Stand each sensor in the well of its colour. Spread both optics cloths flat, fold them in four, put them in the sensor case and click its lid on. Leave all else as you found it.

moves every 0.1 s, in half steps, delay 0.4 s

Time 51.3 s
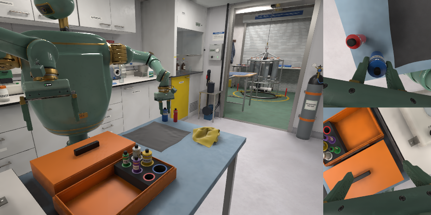C517 R421551373521594473420500440110e349474360 L503587504505599491412500453036e476509573

L499396491499500502500e497480503
L498404478e517476494
L496434445
L495468412
L496490393
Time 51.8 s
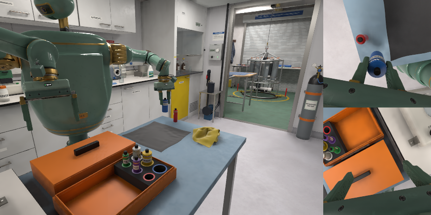C517 R421551373521594473420500440110e349474360 L503569504505599491412500453036e473506575

L494498387
L493498389
L493498389
L493498389
L493498389
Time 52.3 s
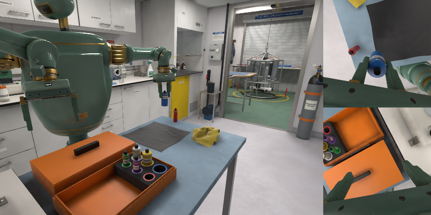C517 R422551372520594473420500440110e349474360 L503558485504600492412500453036e489501564

L493498389e547496388
L493498389e536492383
L495496390
L494498392
L494498392
